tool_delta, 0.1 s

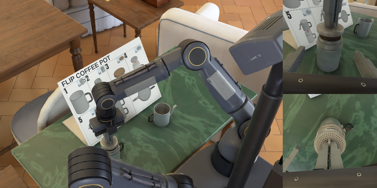R -113 980 740, 0 100 0, 85 0 52, 3. L -121 1021 669, 14 21 97, 99 0 -14, 94. Camera 1121, 0 71 70, 100 -1 0

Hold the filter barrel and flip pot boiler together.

R500501500500500447497 L501500523500500500500
